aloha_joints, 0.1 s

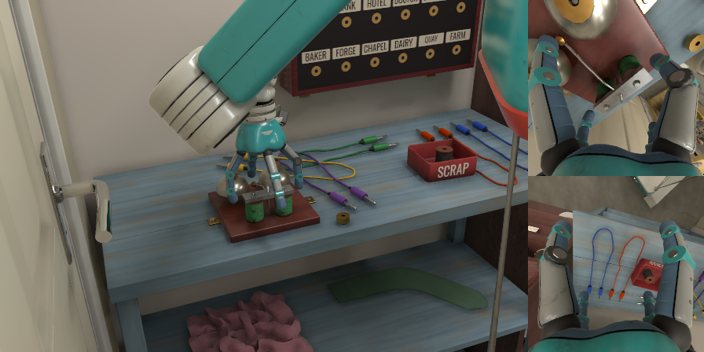R joints 58 -2 -43 57 40 -97 -37, 483 14 981, 0 0 -100, 0 100 0, 126, tips 0 -73 123, 72 0 123, 0 72 123, -72 0 123. L joints -12 46 2 98 50 -92 122, 253 509 866, -11 -7 -99, 51 -86 0, 104, tips 0 60 124, 84 0 117, 0 -57 124, -85 0 117. Torso joints 618. Base. Camera -566 302 1324, 86 22 -45, 22 -97 -5
[-0.201, 0.806, 0.026, 1.708, 0.872, -1.601, 2.131, 0.82, 0.000, 0.060, 0.124, 0.084, 0.000, 0.117, 0.000, -0.057, 0.124, -0.085, 0.000, 0.117, 1.017, -0.028, -0.758, 1.003, 0.706, -1.693, -0.643, 1.00, 0.000, -0.073, 0.123, 0.072, 0.000, 0.123, 0.000, 0.072, 0.123, -0.072, 0.000, 0.123, 0.618, 0.000, 0.000, 0.000]

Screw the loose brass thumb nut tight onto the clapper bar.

[-0.211, 0.821, 0.046, 1.746, 0.890, -1.630, 2.146, 0.82, 0.000, 0.058, 0.123, 0.092, 0.000, 0.112, 0.000, -0.058, 0.124, -0.095, 0.000, 0.110, 1.017, -0.028, -0.758, 1.004, 0.706, -1.693, -0.643, 1.00, 0.000, -0.073, 0.123, 0.072, 0.000, 0.123, 0.000, 0.072, 0.123, -0.072, 0.000, 0.123, 0.618, 0.000, 0.000, 0.000]
